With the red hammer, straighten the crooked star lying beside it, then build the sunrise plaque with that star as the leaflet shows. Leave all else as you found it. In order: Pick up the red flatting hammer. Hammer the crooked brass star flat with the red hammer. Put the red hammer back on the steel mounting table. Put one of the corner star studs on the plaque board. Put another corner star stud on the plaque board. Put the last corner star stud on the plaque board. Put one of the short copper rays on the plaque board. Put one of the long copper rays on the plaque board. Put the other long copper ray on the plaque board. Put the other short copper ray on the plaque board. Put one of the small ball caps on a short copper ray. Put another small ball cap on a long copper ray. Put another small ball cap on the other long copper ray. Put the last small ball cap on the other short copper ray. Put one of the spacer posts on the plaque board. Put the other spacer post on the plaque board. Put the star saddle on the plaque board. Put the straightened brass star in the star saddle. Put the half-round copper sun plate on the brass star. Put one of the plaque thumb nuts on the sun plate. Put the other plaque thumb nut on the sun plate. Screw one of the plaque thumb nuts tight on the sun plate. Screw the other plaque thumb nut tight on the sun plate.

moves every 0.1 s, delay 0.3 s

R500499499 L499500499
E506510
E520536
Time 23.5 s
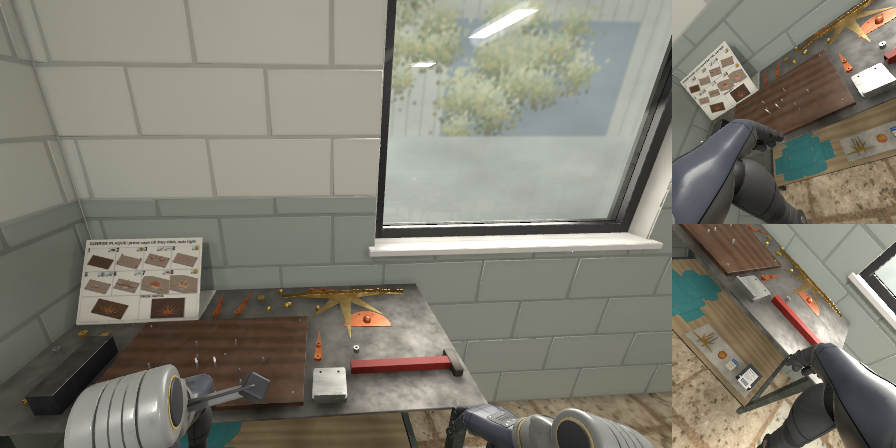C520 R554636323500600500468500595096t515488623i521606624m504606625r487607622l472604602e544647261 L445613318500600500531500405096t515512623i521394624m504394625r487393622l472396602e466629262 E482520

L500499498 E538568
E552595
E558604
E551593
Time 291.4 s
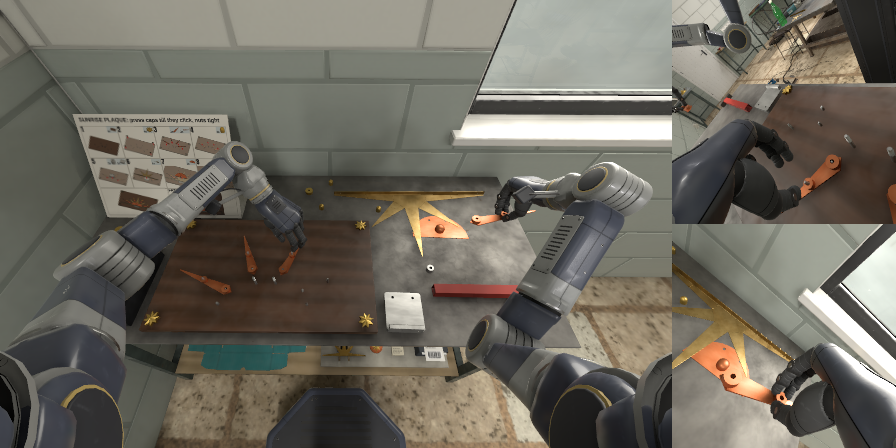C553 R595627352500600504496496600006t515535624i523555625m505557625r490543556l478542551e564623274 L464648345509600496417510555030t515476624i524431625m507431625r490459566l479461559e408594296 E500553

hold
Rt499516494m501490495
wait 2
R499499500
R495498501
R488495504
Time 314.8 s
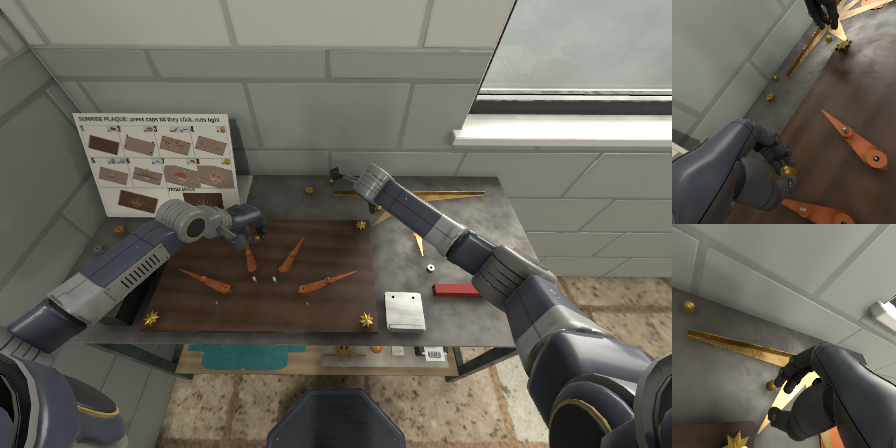C553 R526654385502600504549496587023t515528624i524566626m506566625r490540566l478539559e564601300 L439651348502600504450504413006t516463623i524441625m505442624r490457556l478458551e382599256 E500553

R501499499501500500500 L500499499
L500499499
hold
hold
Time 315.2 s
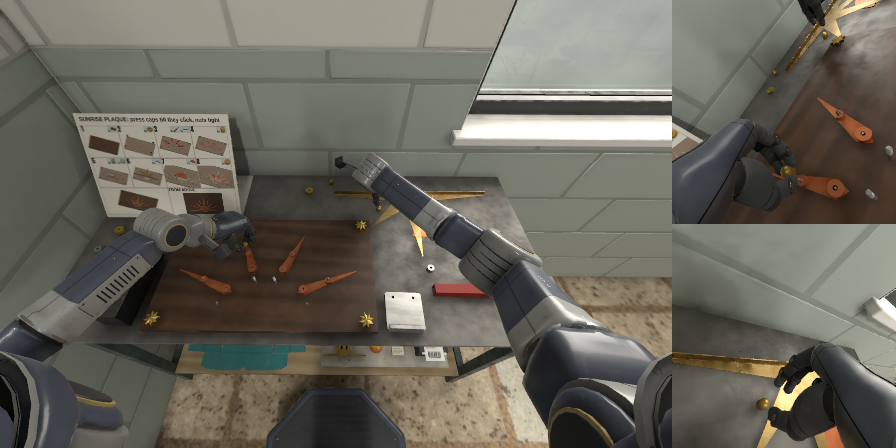C553 R529655389503600503554496584023t515528624i524566626m506566625r490540566l478539559e562600302 L435651345502600503450504414006t516463623i524441625m505442624r490457556l478458551e381598254 E500553

L500503498
L499507498
L499508498
L500508499
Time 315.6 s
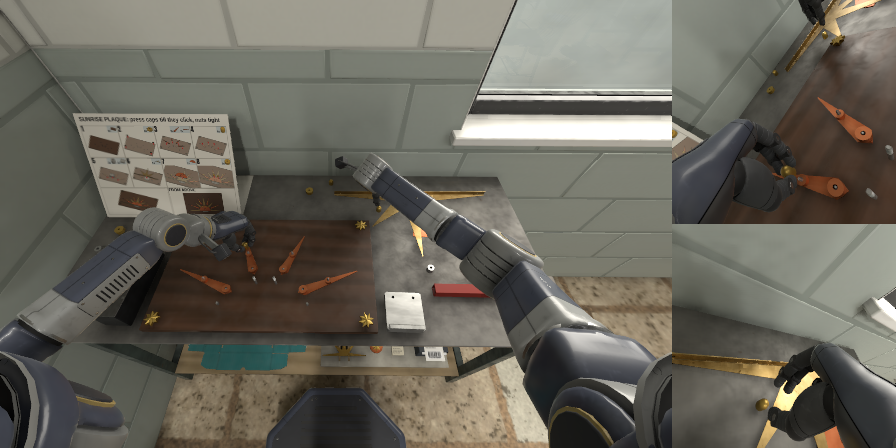C553 R529655389503600504554495584023t515528624i524566626m506566625r490540566l478539559e562600302 L435652344502600503450503414006t516463623i524441625m505442624r490457556l478458551e381599254 E500553

L501506499
L501504499
L501503499i497509497
L501502499
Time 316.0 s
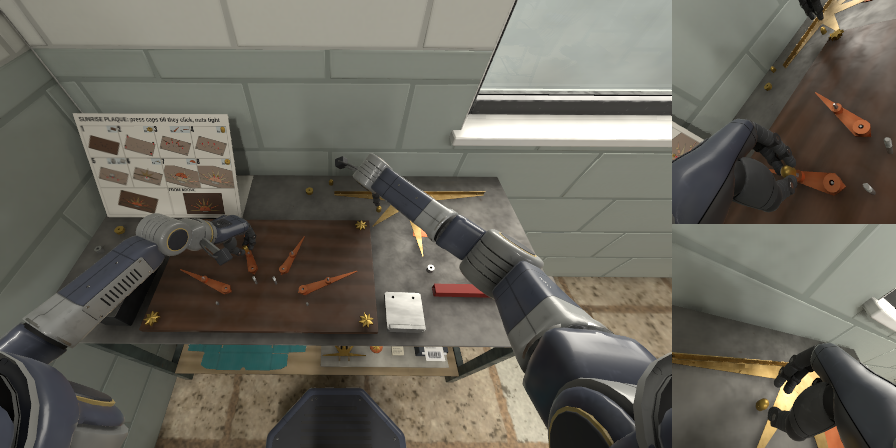C553 R529655389503600504554495584023t515528624i524566626m506566625r490540566l478539559e562600302 L435655344502600503450503414006t516463623i524441625m505442624r490457556l478458551e382600253 E500553

L501502499
L500502499
hold
hold
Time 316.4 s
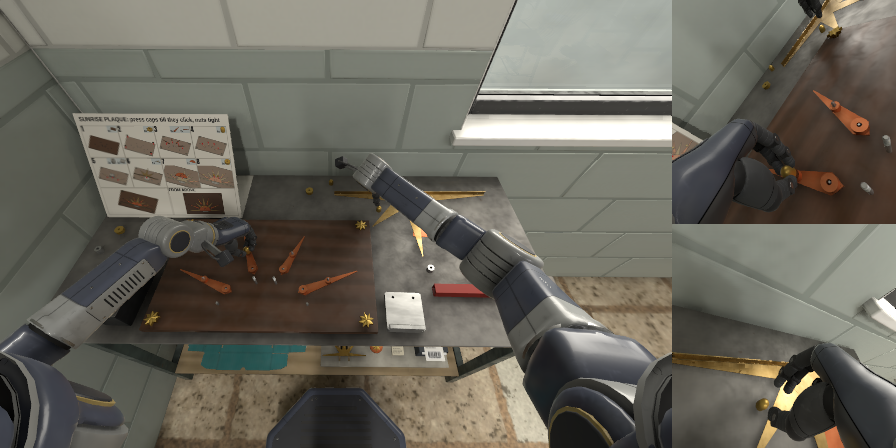C553 R529655389503600504554495584023t515528624i524566626m506566625r490540566l478539559e562600302 L435657344502600503450503414007t516463623i523441625m505442624r490457556l478458551e382601253 E500553

hold
hold
L501499499
L502498499
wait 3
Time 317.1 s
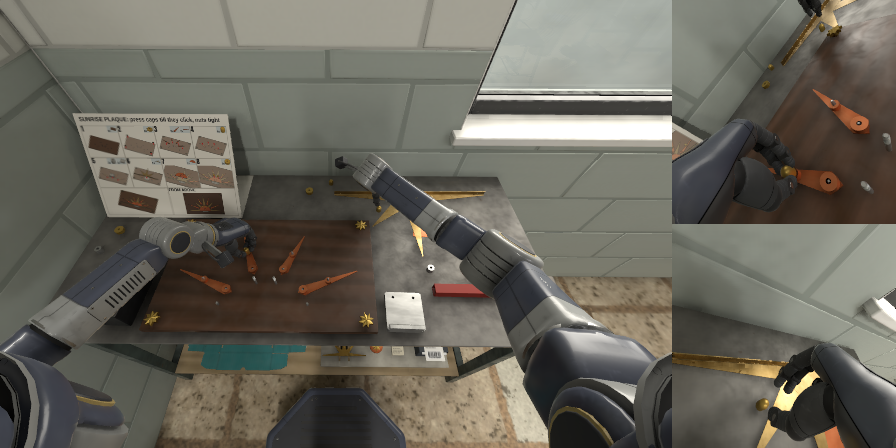C553 R529655389503600504554495584023t515528624i524566626m506566625r490540566l478539559e562600302 L435657344502600503450503414007t516463623i523441625m505442624r490457556l478458551e382601253 E500553

R502507499 L500502499t502477490i498514495m500510496
R503514500 L500505499t502475489i498515494m500511495
R502519500 L500506499t502474489i498516494m500512495
R501521499t500502500i500498500m500498501 L500505499t502475488m500512494
R501518499t500506499i500496499m500499500r500500499 L500506499
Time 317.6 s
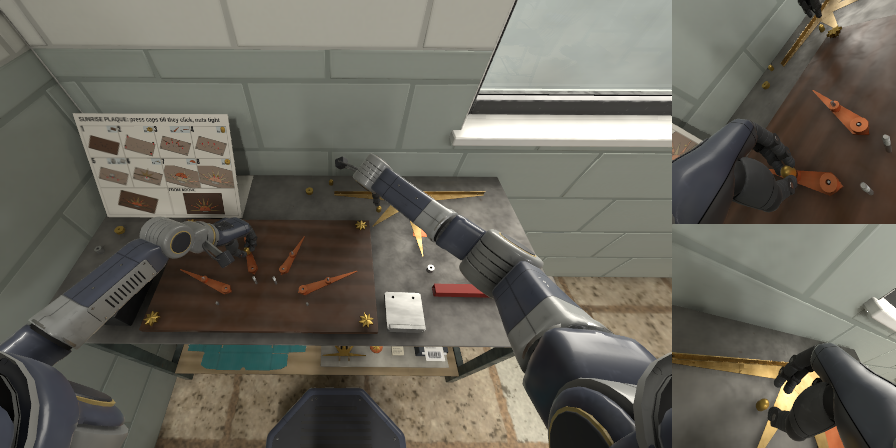C553 R529657389503600504554496584023t515528624i524566626m506566625r490540566l478539559e561601302 L435658344502600503450504414006t515463623i523441625m505442624r490457556l478458551e382601253 E500553

R501513499t500502500i500498500m500498500 L500507498
R501507499
hold
hold
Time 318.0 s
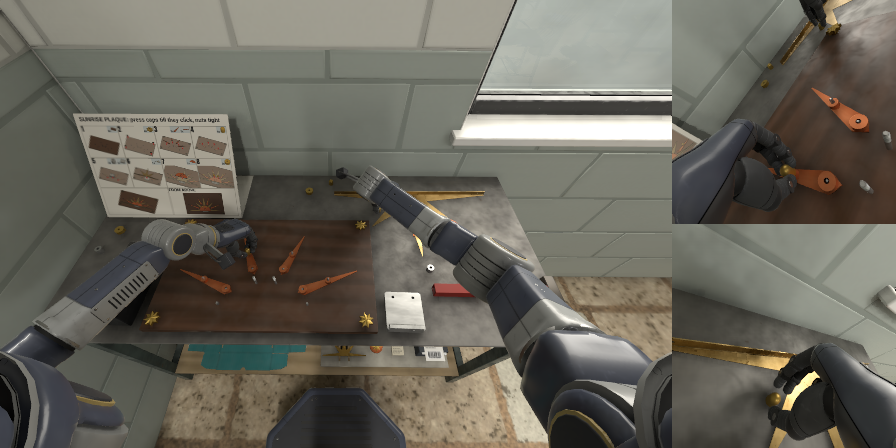C553 R529665390503600504554496584018t515531624i524563625m506565625r490540566l478539559e558602301 L435659345502600504450504414004t515462623i524442625m505442624r490457556l478458551e383602253 E500553

Rt500504500i500494500m500495500
hold
Rt500505500i500493499m500495500
Rt500499500i500498499m500495500
Rm500495500
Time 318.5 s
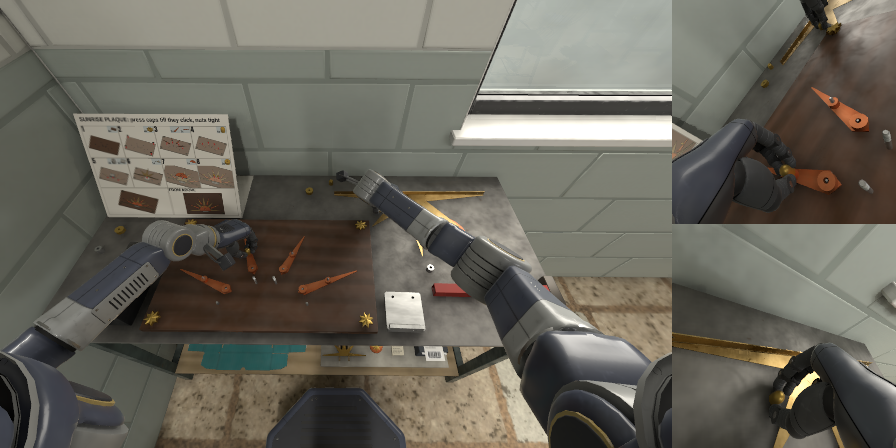C553 R529666390503600504554496584014t515532624i524561626m506561625r490540566l478539559e558603301 L435659345502600504450505414004t515462622i524442625m505442624r490457556l478458551e383602253 E500553

Rm500495500
Rm500495500 Lt502476489i496516493
Rt501508498i499497499m500498498
Rt502520494i498491497m499494496r500501498l501500498
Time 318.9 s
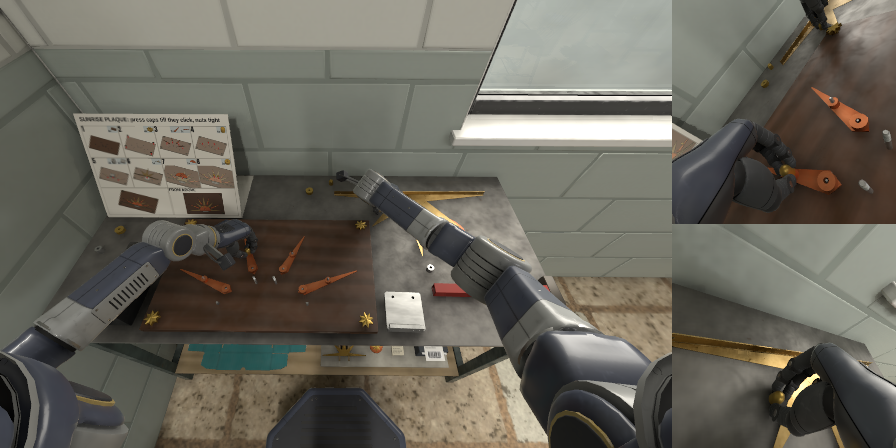C553 R529666390503600504554496584010t515532625i524559625m506555625r490540566l478539559e558603301 L435659345502600504450505414004t515462622i524442625m505442624r490457556l478458551e383602253 E500553

Rt502524491i498489496m499492495r500500497
R500500500t502521492r500500497l501501497
Rt502520492i497486495r500500497
Ri497485494r500500497l500500498
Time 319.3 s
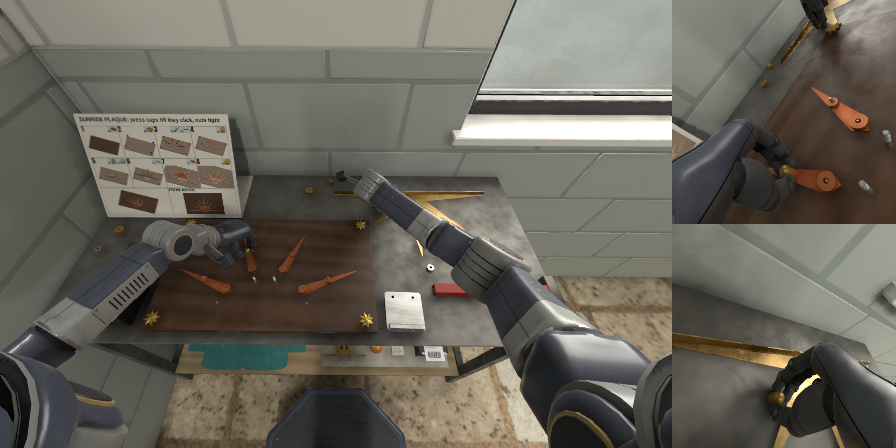C553 R529666390503600504554496584006t515535624i524559625m506553624r490541565l479539558e558603301 L435659345502600504450504414005t515462623i523442625m505442624r490457556l478458551e383602253 E500553

Rt503519492i497483493m500496498r500500497l500500498
Rr500500497l500500498
Rt503519493i496482493m500498499l500501498 L500499499500500500500
Rt505518493m500500501r500501497l500501498
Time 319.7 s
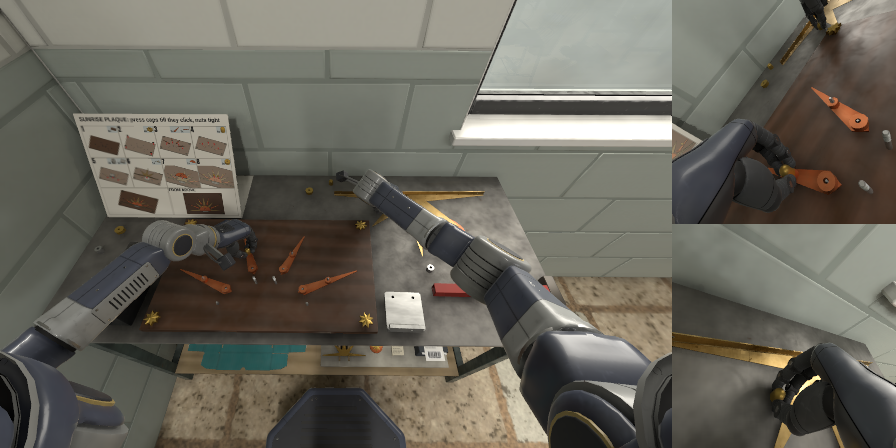C553 R529667390503600504554496584002t514538623i524560626m506549622r490540561l479540555e558603301 L435659345502600504450504414005t515462623i523442625m505442624r490457556l478458551e383602253 E500553

Rl500501498
hold
Rt506517493i494481492r499501499l500501499 L501499499
hold
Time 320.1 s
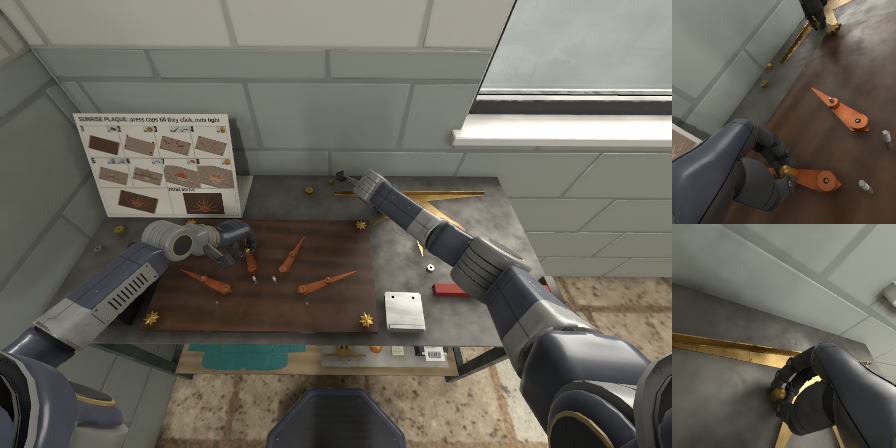C553 R529666390503600504554496584000t512540622i526560626m506547622r490541558l479541552e558602301 L435659345502600504450505414005t515462623i523442625m505442624r490457556l478458551e383602252 E500553

hold
Rt507517494i496480492m500502501r500502499
Rt505513496i497485495m500501501r500501499 Lt502483493i498512495m500508496
R500499499t501504499i499496499m500501500r500499500 Lt500495498i499504499m500502499
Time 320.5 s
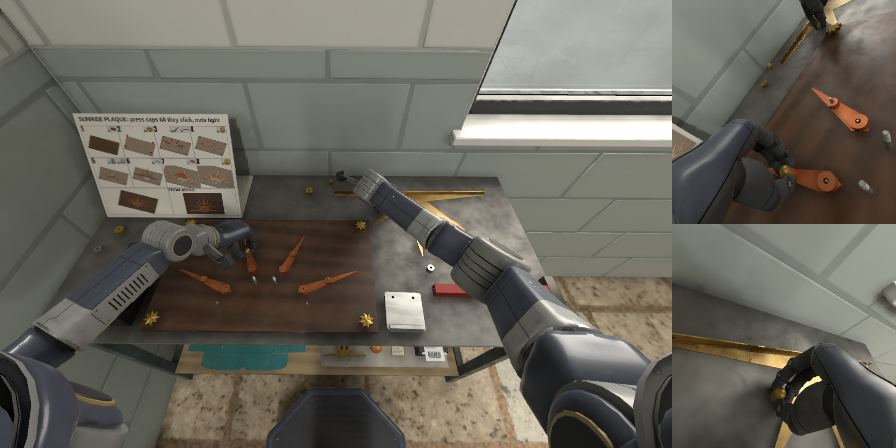C553 R529666390503600504554495584000t513539622i524560626m506546622r490542556l478542551e558603301 L435659344502600504450504414005t515462623i523442625m505442624r490457556l478458551e383602252 E500553

R499499500t500499500i500501500 Lt500501500i500499500m500499500
Rt500498500i500502500m500502500 Lt500502500i500498500m500498500
R500500499t500497499i500502499m500504500 L500497499t500502500i500497500m500497500
Rt500495500i499503499m500507501r500500501 L499490499499500500500t500504500i500496500m500496500
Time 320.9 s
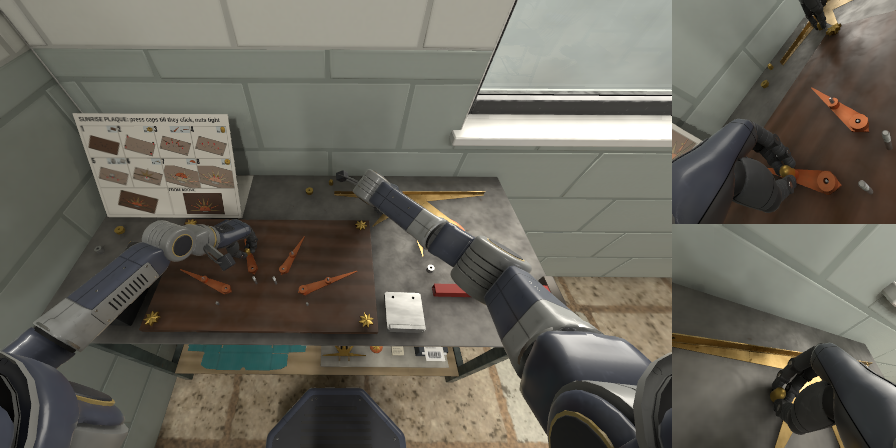C553 R529666390503600504554495584000t513539623i524562626m505546622r490542556l478542551e558602301 L435659345502600504450505414007t515463623i523441625m505442624r490457556l478458551e383602252 E500553

R501498498t501490501i499507499m500516502r500500503l500500503 L493482499499499500500t500506501i500494500m501494501r500500503l500502504
R501492499t502492501i499507499m501520503r500499504l501498505 L473479500500495500500t500506501i500495500r500501504l500501503
R501485499t502495501i499503499m501520503r500499507l500499503 L453481501500491501500i500498500r500502507l501502506
R500479499499499501500i500498500m501509502l501498504 L442484500500489500500r500501504e489486483
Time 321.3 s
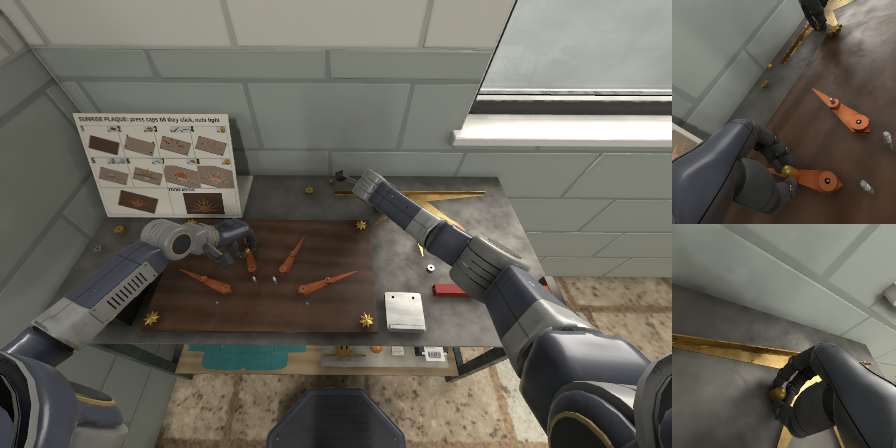C553 R529666390503600504554495584009t513534623i524566626m505551622r490541557l478542551e558602301 L434656344502600503450504414015t515467623i523436625m505437624r490457556l478458551e382600252 E500553

R500477500i500496500m500500501r500500504l500499504 L439488498500488500500t501501500r500500503l501501504e491487483
R501480501i500496500m500495500r500500502l501499503 L438491495500488500500r500500502e494491481
R501487501m500496500r500500502l500500502 L438494491500488500500e496494481
R501494500 L439496487500488501500r500500502l500500501e497495481
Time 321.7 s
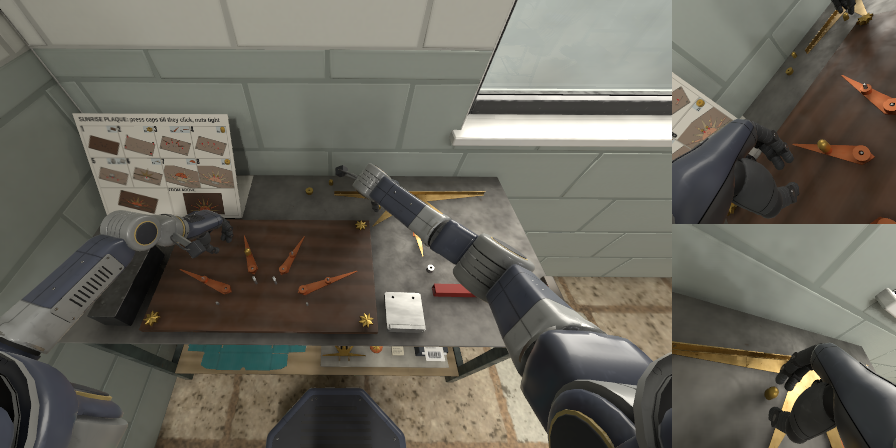C553 R529660390502600503554497584028t515528624i523570625m506571625r490540564l478540557e560601302 L413649345501600504462504407023t514472624i523433625m506434625r490459563l479461557e377595244 E500553

L440498483500489501500r500501501e499496481
L441499479500489500500r500501501e500497481
L442499475500488500500r500501501e501498481
L444499472500488501500e502498481
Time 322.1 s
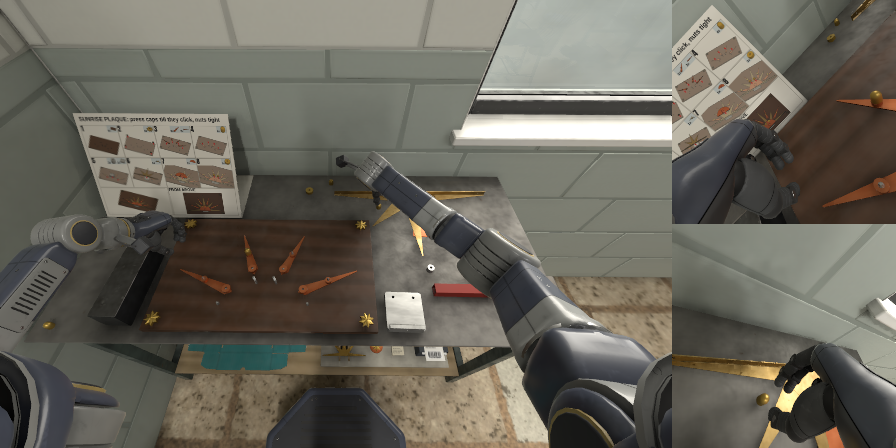C553 R529655390502600503554497584024t515528624i523567625m506566625r490540566l478539559e561600302 L386647341501600504479504402023t515472624i523433625m506434625r490459565l479461559e376593235 E500553

L446500469500489501500e503498482
L448503465500490500500e504500483
L450506462499490500500e505502484
L453509460499489500500e505503485
